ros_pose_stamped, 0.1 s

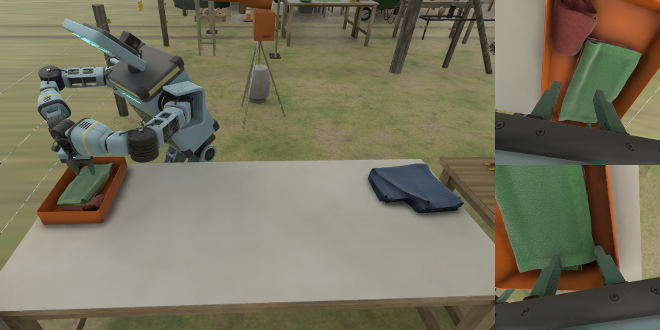R 425 -86 62, -12 24 -96, 72 -65 -26, 50. L 477 138 163, -10 -13 -99, 74 -67 1, 50. Base. Camera 730 1313 931, -58 -57 -58, -71 71 1
right_pose: {position: {x: 0.4254, y: -0.0862, z: 0.0617}, orientation: {x: -0.907, y: -0.398, z: 0.008, w: 0.138}}
right_gripper: {position: 0.0501}
left_pose: {position: {x: 0.4774, y: 0.1383, z: 0.1629}, orientation: {x: 0.910, y: 0.405, z: -0.075, w: 0.040}}
left_gripper: {position: 0.0500}
base: {forward: 0.0000, left: 0.0000, turn_left: 0.000}

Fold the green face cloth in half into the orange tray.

right_pose: {position: {x: 0.4302, y: -0.0820, z: 0.0548}, orientation: {x: -0.908, y: -0.399, z: 0.003, w: 0.127}}
left_pose: {position: {x: 0.4774, y: 0.1384, z: 0.1628}, orientation: {x: 0.910, y: 0.405, z: -0.075, w: 0.040}}
base: {forward: 0.0000, left: -0.0001, turn_left: 0.000}
